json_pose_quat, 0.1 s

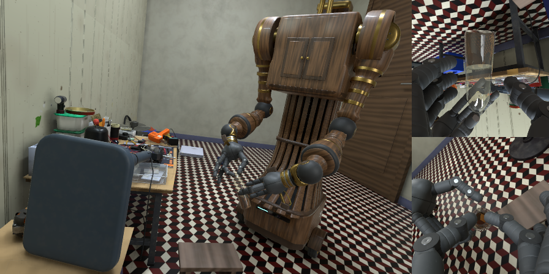R 432 -78 433, 60 62 -51, 41 -78 -48, 8, tips 0 -13 144, 23 79 144, 0 13 145, -23 79 144. L 441 -12 383, 8 -81 -58, 99 0 13, 60, tips 0 40 145, 23 -38 147, 0 -38 147, -23 -38 147. Camera 1212 332 731, -79 -58 -20, -61 78 15
{"right": {"position": [0.432, -0.078, 0.433], "rotation": [0.318, -0.863, -0.095, -0.381], "gripper": 0.008, "thumb": [0.000, -0.013, 0.144], "index": [0.023, 0.079, 0.144], "middle": [0.000, 0.013, 0.145], "ring": [-0.023, 0.079, 0.144]}, "left": {"position": [0.441, -0.012, 0.383], "rotation": [0.361, 0.649, 0.609, -0.278], "gripper": 0.060, "thumb": [0.000, 0.040, 0.145], "index": [0.023, -0.038, 0.147], "middle": [0.000, -0.038, 0.147], "ring": [-0.023, -0.038, 0.147]}}

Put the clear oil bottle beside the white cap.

{"right": {"rotation": [0.319, -0.863, -0.095, -0.379], "gripper": 0.000, "thumb": [0.000, 0.012, 0.130], "index": [0.023, 0.078, 0.145], "middle": [0.000, -0.026, 0.120], "ring": [-0.023, 0.079, 0.145]}, "left": {"position": [0.442, -0.025, 0.374], "rotation": [0.361, 0.650, 0.609, -0.276], "gripper": 0.059, "thumb": [0.000, 0.039, 0.145]}}
